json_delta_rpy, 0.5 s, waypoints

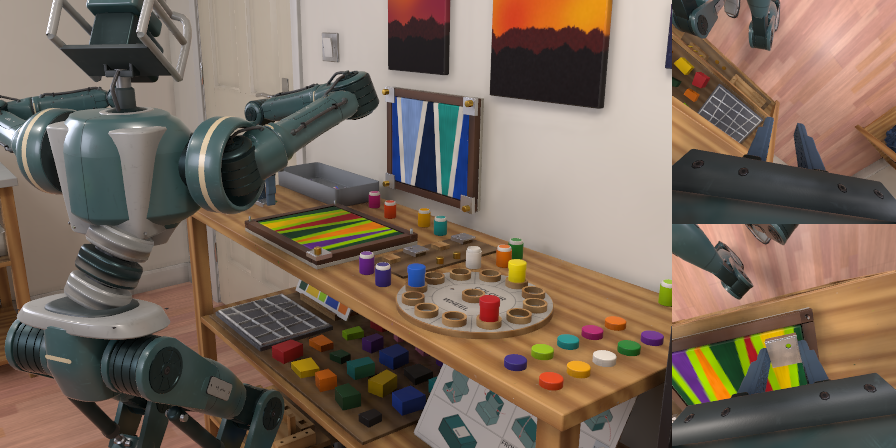R 404 -73 91, 0 -1 -100, 53 85 -1, 40. L 347 299 123, 0 0 -100, 1 100 0, 30. Base. Camera -1057 -967 541, 86 42 -29, 43 -90 -3

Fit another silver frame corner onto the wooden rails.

{"right": {"position": {"x": -0.2, "y": -0.3, "z": 0.0}, "rotation": {"roll": 0.1, "pitch": 0.0, "yaw": 0.0}, "grip": 0.00}, "left": {"position": {"x": -0.2, "y": -0.4, "z": 0.2}}, "base": {"forward": 19.9, "left": 32.5, "turn_left": 0.0}}
